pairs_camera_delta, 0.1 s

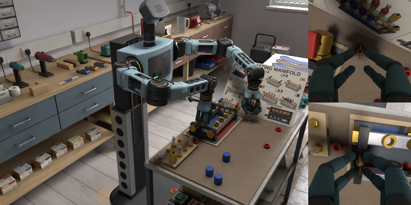R 246 101 1521, -1 88 47, 49 -40 77, 12, tips 19 -14 131, 19 14 131, -19 14 131, -19 -14 131. L 524 45 1667, 2 89 46, 97 10 -23, 18, tips 19 17 131, 19 -17 131, -19 -17 131, -19 16 131. Base. Camera 889, -2 -89 -46

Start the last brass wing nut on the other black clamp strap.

R: position x=+0 y=+0 z=+0 grip=+1 thumb thumb_x=+0 thumb_y=+0 thumb_z=+0 index index_x=+0 index_y=+0 index_z=+0 middle middle_x=+0 middle_y=+0 middle_z=+0 ring ring_x=+0 ring_y=+0 ring_z=+0 | L: position x=+2 y=+25 z=+12 rotation rx=-0.5 ry=+2.1 rz=+0.6 grip=+1 thumb thumb_x=+0 thumb_y=+0 thumb_z=+0 index index_x=+0 index_y=+0 index_z=+0 middle middle_x=+0 middle_y=+0 middle_z=+0 ring ring_x=+0 ring_y=+0 ring_z=+0 | base forward=+0 left=+0 turn_left=+0.0
